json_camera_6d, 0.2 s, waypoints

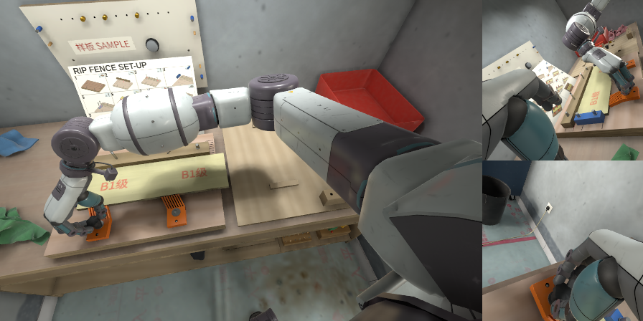R -410 165 582, 1 59 81, -68 60 -43, 21, tips 22 38 153, 34 79 154, 9 79 154. L -711 94 444, 26 37 89, -71 70 -8, 119, tips 21 14 152, 30 -130 154, 6 -130 154. Base. Head -27 54. Camera 655, 0 -59 -81
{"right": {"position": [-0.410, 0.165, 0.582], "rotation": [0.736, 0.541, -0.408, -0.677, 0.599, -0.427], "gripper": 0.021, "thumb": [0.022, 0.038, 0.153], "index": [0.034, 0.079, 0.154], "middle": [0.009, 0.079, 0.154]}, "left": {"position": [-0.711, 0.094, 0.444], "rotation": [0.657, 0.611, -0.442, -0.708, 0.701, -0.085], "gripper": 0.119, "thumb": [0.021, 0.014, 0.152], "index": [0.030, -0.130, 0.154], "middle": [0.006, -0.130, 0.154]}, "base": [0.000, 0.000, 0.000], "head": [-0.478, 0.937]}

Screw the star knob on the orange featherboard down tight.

{"right": {"position": [-0.411, 0.166, 0.580], "rotation": [0.483, 0.704, -0.521, -0.876, 0.392, -0.283], "gripper": 0.006, "thumb": [0.025, 0.069, 0.141], "index": [0.031, 0.064, 0.149], "middle": [0.008, 0.065, 0.148]}, "left": {"position": [-0.712, 0.095, 0.444], "rotation": [0.657, 0.610, -0.442, -0.708, 0.701, -0.085], "gripper": 0.119, "thumb": [0.021, 0.014, 0.152], "index": [0.030, -0.130, 0.154], "middle": [0.006, -0.130, 0.154]}, "base": [0.000, 0.000, 0.000], "head": [-0.477, 0.937]}
